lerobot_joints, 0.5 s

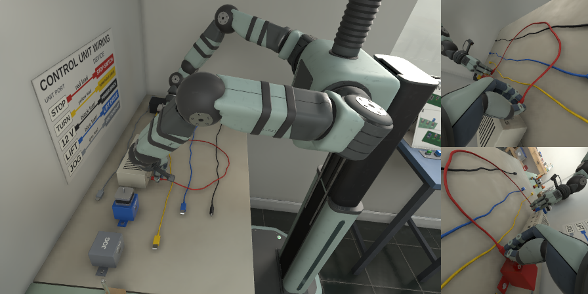R joints 106 25 7 81 -26 -30 -104, 512 -214 39, 13 -2 -99, -2 100 -2, 0, tips 13 34 105, 21 43 106, 5 46 105, -8 34 55. L joints 103 9 21 80 -16 -26 -100, 502 46 38, 11 -1 -99, 20 98 2, 5, tips 15 -32 105, 19 -50 105, 4 -49 107, -8 -36 47. Torso joints 777. Base. Camera 339 646 660, -3 -79 -61, -99 -5 11
{"right_j1.pos": 106.0, "right_j2.pos": 24.8, "right_j3.pos": 6.8, "right_j4.pos": 81.2, "right_j5.pos": -25.7, "right_j6.pos": -29.5, "right_j7.pos": -103.5, "right_grip.pos": 0, "right_thumb_x.pos": 12.5, "right_thumb_y.pos": 34.3, "right_thumb_z.pos": 104.6, "right_index_x.pos": 20.5, "right_index_y.pos": 42.6, "right_index_z.pos": 105.6, "right_middle_x.pos": 5.2, "right_middle_y.pos": 46.0, "right_middle_z.pos": 105.3, "right_ring_x.pos": -8.1, "right_ring_y.pos": 33.7, "right_ring_z.pos": 55.0, "left_j1.pos": 102.5, "left_j2.pos": 8.5, "left_j3.pos": 20.8, "left_j4.pos": 80.1, "left_j5.pos": -15.9, "left_j6.pos": -26.1, "left_j7.pos": -99.6, "left_grip.pos": 7, "left_thumb_x.pos": 14.6, "left_thumb_y.pos": -31.6, "left_thumb_z.pos": 104.7, "left_index_x.pos": 19.5, "left_index_y.pos": -49.6, "left_index_z.pos": 105.2, "left_middle_x.pos": 4.3, "left_middle_y.pos": -49.3, "left_middle_z.pos": 106.6, "left_ring_x.pos": -8.2, "left_ring_y.pos": -35.6, "left_ring_z.pos": 46.6, "t1.pos": 777.3, "forward.pos": 0.0, "left.pos": 0.0, "turn_left.pos": 0.0}

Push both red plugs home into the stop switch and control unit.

{"right_j1.pos": 106.0, "right_j2.pos": 24.8, "right_j3.pos": 6.7, "right_j4.pos": 81.4, "right_j5.pos": -25.7, "right_j6.pos": -29.4, "right_j7.pos": -103.6, "right_grip.pos": 0, "right_thumb_x.pos": 14.2, "right_thumb_y.pos": 45.8, "right_thumb_z.pos": 99.9, "right_index_x.pos": 18.0, "right_index_y.pos": 36.2, "right_index_z.pos": 103.5, "right_middle_x.pos": 4.8, "right_middle_y.pos": 38.4, "right_middle_z.pos": 102.8, "right_ring_x.pos": -8.2, "right_ring_y.pos": 33.8, "right_ring_z.pos": 51.8, "left_j1.pos": 102.6, "left_j2.pos": 8.5, "left_j3.pos": 20.7, "left_j4.pos": 80.2, "left_j5.pos": -15.9, "left_j6.pos": -26.1, "left_j7.pos": -99.6, "left_grip.pos": 0, "left_thumb_x.pos": 14.7, "left_thumb_y.pos": -51.4, "left_thumb_z.pos": 96.2, "left_index_x.pos": 17.9, "left_index_y.pos": -40.2, "left_index_z.pos": 101.7, "left_middle_x.pos": 4.2, "left_middle_y.pos": -37.5, "left_middle_z.pos": 101.0, "left_ring_x.pos": -8.2, "left_ring_y.pos": -35.6, "left_ring_z.pos": 46.5, "t1.pos": 777.4, "forward.pos": 0.3, "left.pos": 0.0, "turn_left.pos": 0.0}
